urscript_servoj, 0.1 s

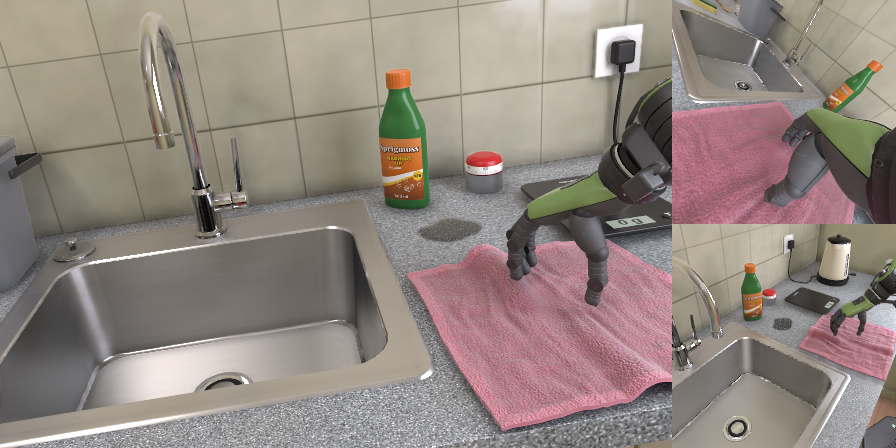R joints -38 48 121 -53 70, 314 -366 43, 6 1 -100, 88 -48 4, 74, tips 15 2 124, 21 91 126, 4 92 125, -12 92 122. Torso joints 886. Camera 312 264 400, 35 -85 -40, -94 -33 -12
servoj([-0.6719, 0.8406, 2.1165, -0.9252, 1.2199])
rq_move(58)
set_thumb([0.015, 0.002, 0.124])
set_index([0.021, 0.091, 0.126])
set_middle([0.004, 0.092, 0.125])
set_ring([-0.012, 0.092, 0.122])
set_torso([0.886])

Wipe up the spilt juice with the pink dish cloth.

servoj([-0.6609, 0.8175, 2.1128, -0.9452, 1.1993])
rq_move(57)
set_middle([0.004, 0.091, 0.125])
